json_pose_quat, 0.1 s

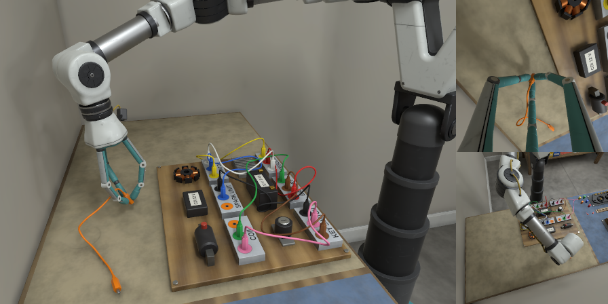R 631 -297 34, -14 3 -99, -28 96 7, 7, tips 0 -10 199, 9 5 199, -9 5 199. Base. Camera 785 384 474, -48 -76 -44, -85 53 0
{"arm": {"position": [0.631, -0.297, 0.034], "rotation": [0.069, 0.142, -0.987, -0.027], "gripper": 0.007, "thumb": [0.000, -0.010, 0.199], "index": [0.009, 0.005, 0.199], "middle": [-0.009, 0.005, 0.199]}, "base": [0.000, 0.000, 0.000]}

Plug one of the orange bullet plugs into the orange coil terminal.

{"arm": {"position": [0.638, -0.298, 0.050], "gripper": 0.003, "thumb": [0.000, 0.004, 0.193], "index": [-0.009, -0.006, 0.191], "middle": [0.009, -0.005, 0.191]}}
